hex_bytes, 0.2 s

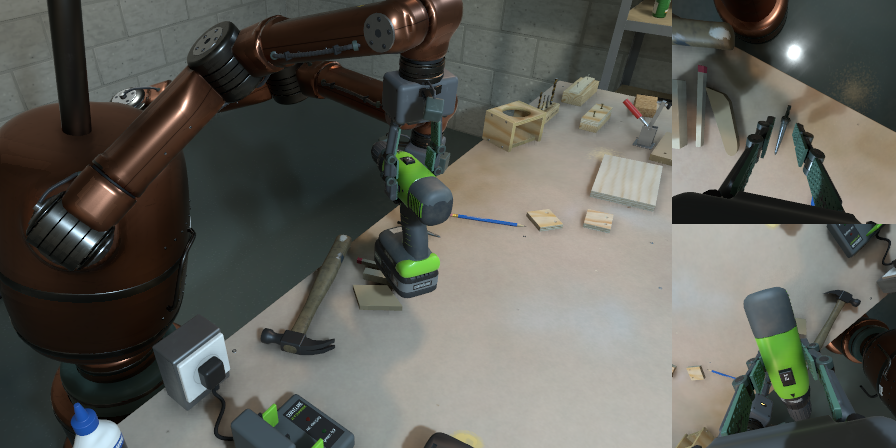R 110 454 753, -2 100 4, -93 0 -36, 56. L 155 677 985, -7 100 4, 47 0 88, 34. Camera 722, -1 58 81, 100 2 0

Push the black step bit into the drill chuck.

800800800800800800A95803806847800800800C12
